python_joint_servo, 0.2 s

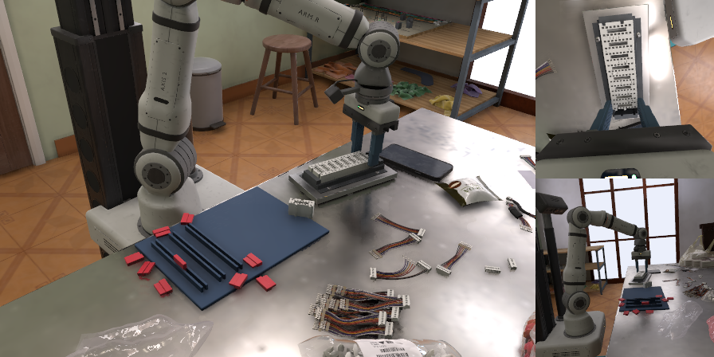R joints -33 5 107 1 68 -41, 418 237 797, -1 1 -100, -96 29 1, 43. Torso joints 158. Camera 871 -530 1271, -58 62 -52, 72 69 1
arm.servo_j([-0.577, 0.084, 1.871, 0.017, 1.185, -0.707])
arm.gripper.move(0.043)
torso.move(0.158)

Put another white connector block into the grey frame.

arm.gripper.move(0.058)
